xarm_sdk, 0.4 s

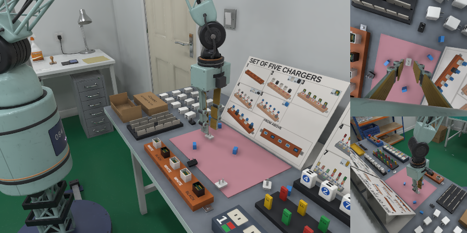R 732 -49 59, -1 0 -100, 84 55 0, 37. Base. Camera 573 -895 536, 3 89 -45, 100 -6 -5
arm.set_servo_cartesian([731.5, -48.5, 58.8, -179.8, -0.3, 123.3])
arm.set_gripper_position(178)
base.move(0.0, 0.0, 0.0)

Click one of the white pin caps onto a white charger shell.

arm.set_servo_cartesian([730.8, -49.5, 31.0, -180.1, 0.1, 122.8])
base.move(0.0, -0.1, 0.0)
